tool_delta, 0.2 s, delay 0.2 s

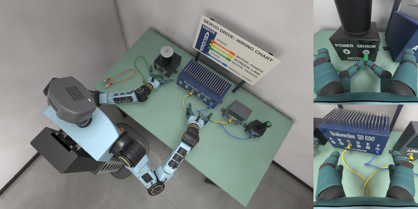R 241 1043 296, 37 53 76, 90 0 -44, 112, tips 19 -66 131, 19 66 131, -19 66 131, -19 -66 131. L 29 1117 573, 56 32 77, 81 0 -59, 112, tips 19 86 120, 19 -86 120, -19 -11 131, -19 9 130. Base. Camera 1187, 0 95 31, 100 0 0

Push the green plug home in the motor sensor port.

R500500500500500500500t500500500i500500500m500500500r500500500 L505500513500501500500t500499501i500500500m500514494r500490496 B500500500
